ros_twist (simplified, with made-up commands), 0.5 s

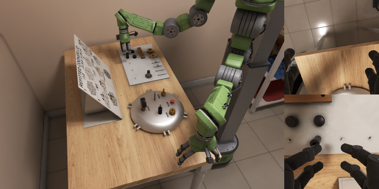R 557 -329 865, 0 1 -100, -11 99 1, 33, tips 18 -25 146, 18 24 147, -18 24 147, -18 -24 147. L 356 552 938, 0 -1 -100, 100 -8 0, 126, tips 18 74 147, 18 -74 147, -18 -74 147, -18 74 147. Base. Camera 613 937 1730, -8 -69 -72, -99 15 -3

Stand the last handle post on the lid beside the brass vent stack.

right_twist: {linear: {x: 0.013, y: -0.067, z: -0.042}, angular: {x: 0.00, y: 0.00, z: 0.00}}
right_gripper: {position: 0.033}
right_thumb: {thumb_x: 0.000, thumb_y: 0.000, thumb_z: 0.000}
right_index: {index_x: 0.000, index_y: 0.000, index_z: 0.000}
right_middle: {middle_x: 0.000, middle_y: 0.000, middle_z: 0.000}
right_ring: {ring_x: 0.000, ring_y: 0.000, ring_z: 0.000}
left_twist: {linear: {x: 0.000, y: -0.001, z: 0.000}, angular: {x: 0.00, y: 0.00, z: 0.00}}
left_gripper: {position: 0.126}
left_thumb: {thumb_x: 0.000, thumb_y: 0.000, thumb_z: 0.000}
left_index: {index_x: 0.000, index_y: 0.000, index_z: 0.000}
left_middle: {middle_x: 0.000, middle_y: 0.000, middle_z: 0.000}
left_ring: {ring_x: 0.000, ring_y: 0.000, ring_z: 0.000}
cmd_vel: {linear: {x: 0.000, y: 0.000}, angular: {z: 0.000}}
